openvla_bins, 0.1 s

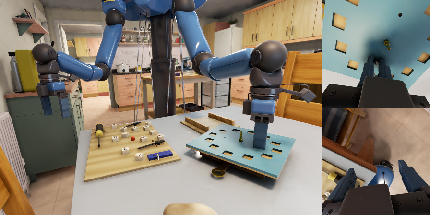R -412 23 676, 4 97 24, -91 -6 42, 94. L 267 95 466, 5 97 24, 53 -23 82, 14. Base. Camera 267, -5 -97 -24

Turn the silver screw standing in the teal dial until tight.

128 128 128 128 128 128 255 128 128 128 126 87 118 39 128 128 128
